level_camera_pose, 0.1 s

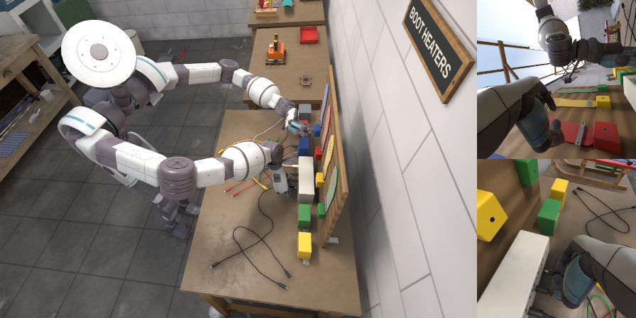R 124 1100 679, 39 87 31, -21 41 -89, 0, tips 25 45 133, 27 71 135, 9 56 78. L 223 872 806, 72 7 -69, 54 57 62, 11, tips 24 -36 133, 26 -80 136, 9 -54 93. Base. Camera 1127, -9 78 62, 99 11 0
R531775420539587531479541411000t500500500i500500500m500500500 L556718452572507431554557562011t500500500i500500500m500500500 B500500500

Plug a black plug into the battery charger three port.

R533775419539587531479541411000t501505497i501495497 L556718452572506431554557562011
